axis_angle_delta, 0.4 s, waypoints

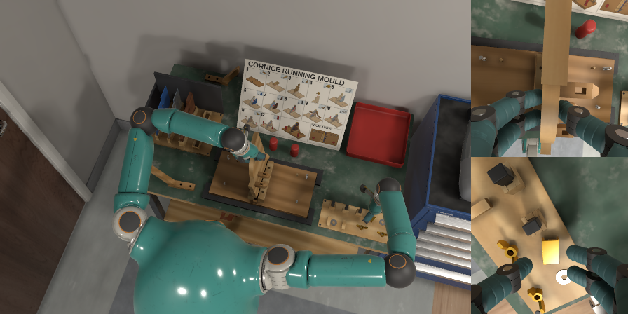R 411 -504 59, 0 0 -100, 90 -44 0, 34, tips 0 -26 146, 12 25 147, -12 25 146. L 437 -52 218, 26 -19 -95, 2 -98 20, 9, tips 0 13 145, 12 -13 146, -12 -13 146. Base. Camera -263 -248 1718, 41 15 -90, 28 -96 -3

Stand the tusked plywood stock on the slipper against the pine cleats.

right position: 0.0 0.0 0.0; gripper: 3.4; thumb: 0.0 0.0 0.0; index: 0.0 0.0 0.0; middle: 0.0 -0.1 0.0
left position: 0.0 -0.1 -0.5; rotation: -0.79 -0.62 -0.02 1.4; gripper: 0.0; thumb: 0.0 -2.3 -1.2; index: 0.0 1.7 -0.8; middle: 0.0 1.7 -0.8
base: 0.0 0.0 0.0
